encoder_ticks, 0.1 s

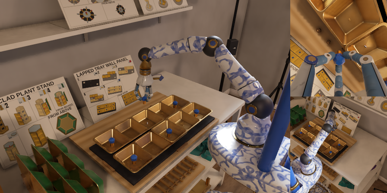R joints 11 50 48 72 -36 73 -77, 602 150 142, 1 1 -100, -41 91 0, 24, tips 0 -18 147, 17 10 146, -19 11 146. Torso joints 520. Base. Camera -181 977 810, 59 -63 -50, -72 -69 1
2171,2614,2593,2871,1635,2874,1170,24,0,-18,147,17,10,146,-19,11,146,520,0,0,2048

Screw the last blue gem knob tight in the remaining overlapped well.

2192,2611,2654,2923,1605,2875,938,9,0,-4,140,1,1,137,-1,0,137,520,0,0,2048
